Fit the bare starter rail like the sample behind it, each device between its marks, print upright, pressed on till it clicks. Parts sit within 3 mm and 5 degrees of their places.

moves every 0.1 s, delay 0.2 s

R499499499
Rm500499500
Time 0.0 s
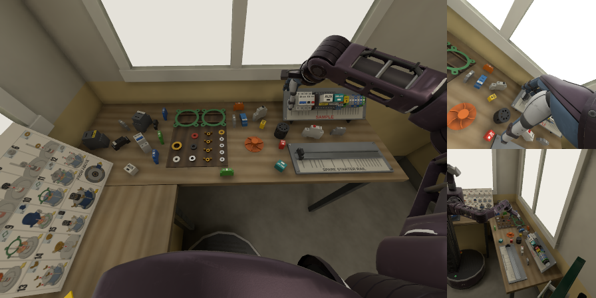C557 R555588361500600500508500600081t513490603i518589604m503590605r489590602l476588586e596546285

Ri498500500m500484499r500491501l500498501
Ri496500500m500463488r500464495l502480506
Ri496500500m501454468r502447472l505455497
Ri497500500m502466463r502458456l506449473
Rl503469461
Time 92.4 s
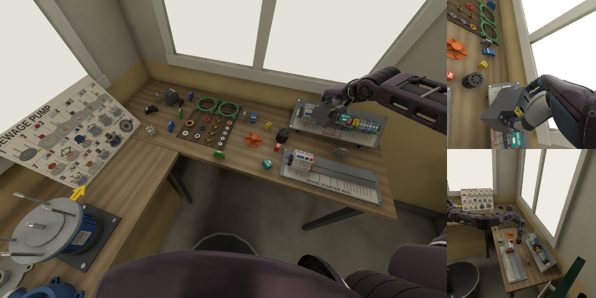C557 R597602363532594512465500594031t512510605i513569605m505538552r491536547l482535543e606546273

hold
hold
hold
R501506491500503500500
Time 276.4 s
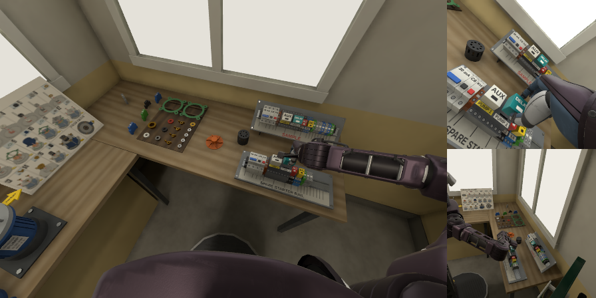C557 R563632325500600500532500595017t514518604i513556606m506538553r492536547l482535543e608562267

hold
R499501500
R499500500
hold
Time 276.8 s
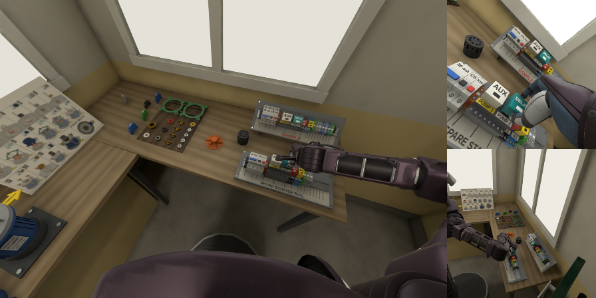C557 R564635326500600500533500594017t514518604i513556606m506538553r492536547l482535543e608563268

hold
R499503500
R500506501500499499500
R500506501
R500504501
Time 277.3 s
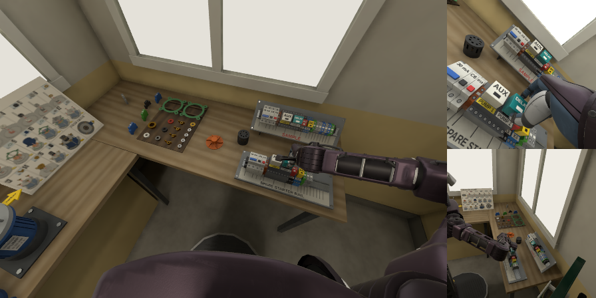C557 R564636326500600500533500595017t514518604i513556606m506538553r492536547l482535543e608564268

R499503500
R499503500
R499504499
R499505500
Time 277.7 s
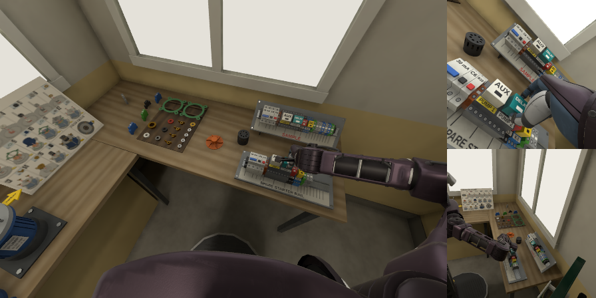C557 R564638326501600500532500595017t514518604i513556606m506538553r492536547l482535543e607565269

hold
hold
R500504499t501518496i502484495
R500506499t502528491i504474490m500500501r500500501
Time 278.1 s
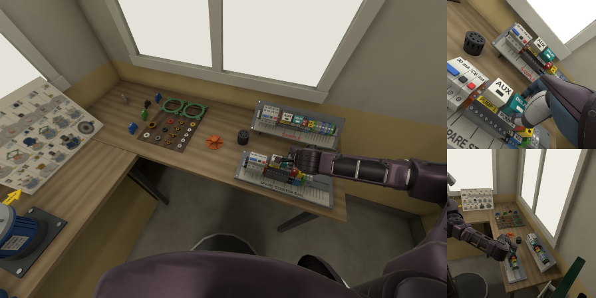C557 R564639326501600500532500595017t514518604i513556605m506538553r492536547l482535543e607565269

R500508499t503536486i506467484
R500510499t503536485i506467483
R500511499m500500499r500501500
R500512500t503535486i506466483
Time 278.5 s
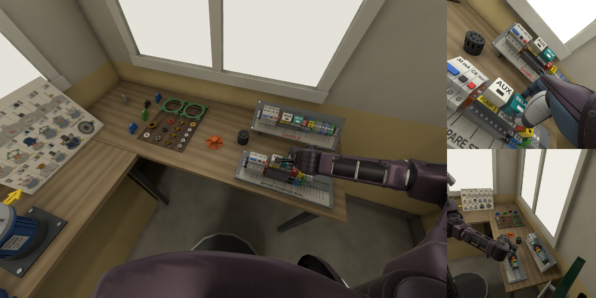C557 R564639327501600501532499595015t513519604i513556605m506538554r492536548l482535543e607566270

R500511500
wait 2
R500507500
R500504500
R499502500
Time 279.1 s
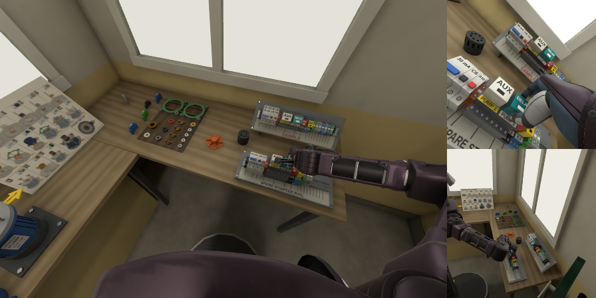C557 R564640327501600501532499595015t513519604i513556605m506538553r492536547l482535543e607566270

R499500500
R499499500
R499498500
hold
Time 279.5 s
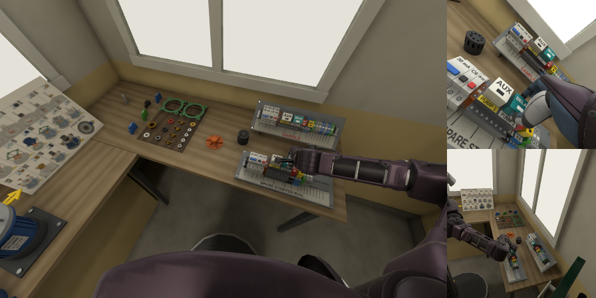C557 R564639326501600500532500595015t513519604i513556605m506538553r492536547l482535543e607566269

hold
Rt502528491i504473489
R499500499t500510498i501490497
R498499499t500499500i500501500
R498497499t500497500i500503500
R499489500t500495500i500504500
R500481501500501500500t500486499i500516499m500499504r500498503l501498502
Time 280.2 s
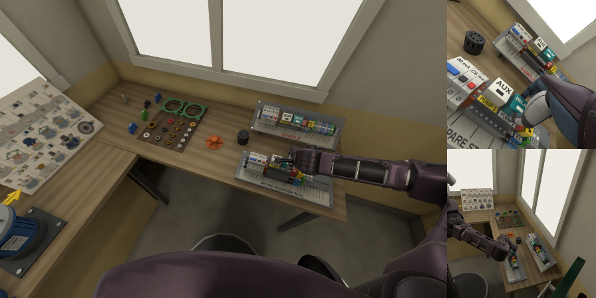C557 R564639326501600500532500595017t513517605i513557606m506538553r492536547l482535543e607566269

R502477505500503500500t500483499i500520499m500500505r500500503l500499502
R504477511500506500500t500488500m500500505r500498505l500499504e500488504
R506481517500510500500i500506500m500500505r500500503e497489509
R508487521500512500500t499500500m500499504r499500503
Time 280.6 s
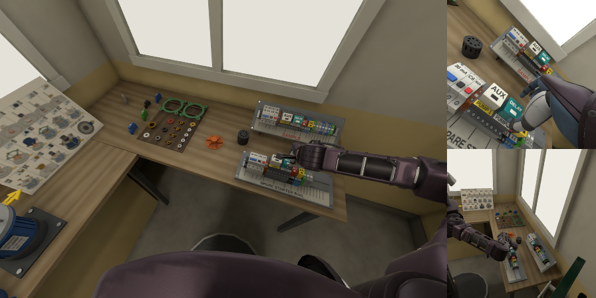C557 R564633327501600500534500594037t513505604i513572605m506537556r492535550l482534545e608563268

R508492521500512500500m500499503r500500502l500500501
R507494517500509500500t500501500l500500501
R504496510500505500500l500500501
R501498504m500500501r500499502l501499502
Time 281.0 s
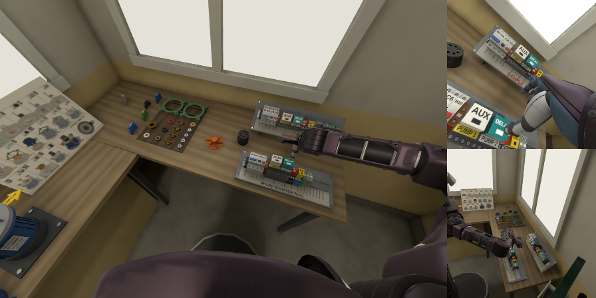C557 R568627334501600500547500588044t512500604i513578605m506537561r492535554l482534548e606560272

hold
hold
hold
B502501503
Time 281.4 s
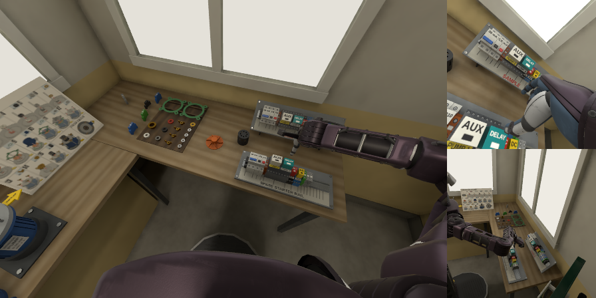C557 R569626337500600499551500586044t513501604i513578605m506536562r492534556l482533550e605560274

B508503510
B517506521
B527509533
B535512544
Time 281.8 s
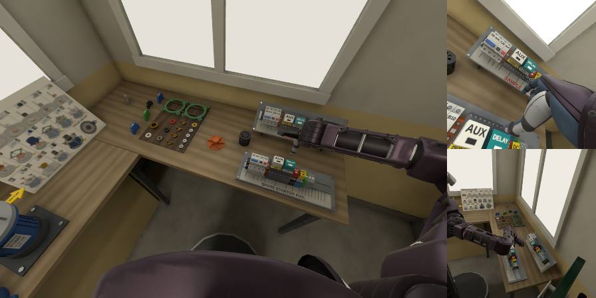C557 R569626338500600500551500586044t513501604i513578605m506536562r492534556l482533550e605560273

B543516554
B549519562
B554521569
B557522573
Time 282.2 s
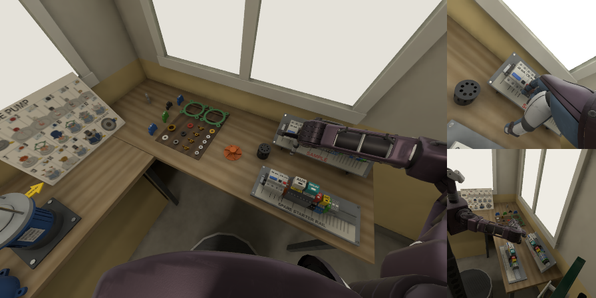C557 R568626337500600500551500586044t513501604i513578605m506536562r492534556l482533550e606560269

B561524578
B561525579
B562525580
B561524578
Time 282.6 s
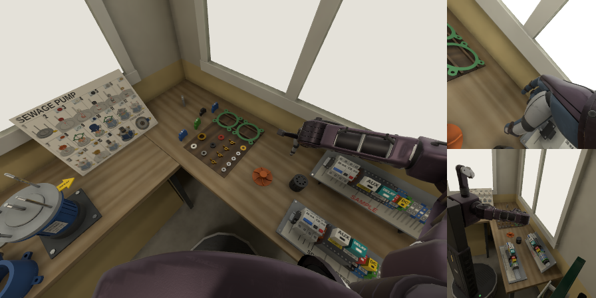C557 R568626337500600499551500586044t513501604i513578605m506536562r492534556l482533550e606560267

B558523574
B555522570
B549519563
B542516554
